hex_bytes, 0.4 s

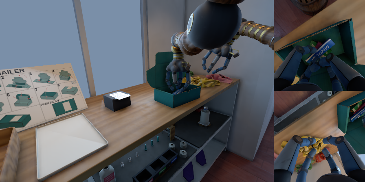R 499 148 875, -34 90 26, -74 -43 52, 40, tips 0 -30 179, 29 0 179, 0 29 179, -29 0 178. L 236 232 743, 0 100 0, -59 1 -81, 0, tips 0 -24 137, 27 0 179, 0 -8 166, -27 0 179. Base. Camera 305, -2 30 95, 100 6 0

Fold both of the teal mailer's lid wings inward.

83E8A97C47A9851496CB3800800800800800800800800800800800800781A655438CD73FA97CB58008C385F8008008008007CC822800800800800800800
